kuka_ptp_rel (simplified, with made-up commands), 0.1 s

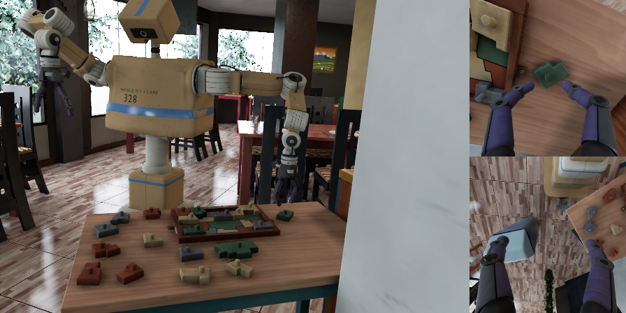R joints 131 24 -104 105 -84 35 78, 358 -197 1089, 0 0 -100, 0 100 0, 126, tips 0 -74 146, 0 74 147. L joints 87 120 -120 110 -57 -9 42, 65 585 791, 1 0 -100, -82 57 -1, 45, tips 0 31 146, 0 -31 147. Torso joints 499. Base. Camera 1349 796 1261, -92 -30 -23, -32 95 5

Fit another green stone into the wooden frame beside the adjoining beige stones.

R: PTP_REL {A1 -0.02, A2 0.06, A3 0.03, A4 0.12, A5 0.03, A6 -0.04, A7 0.09}
L: PTP_REL {A1 -0.01, A2 0.07, A3 -0.17, A4 -0.08, A5 0.19, A6 0.00, A7 -0.17}
L: GRIP(45.8)
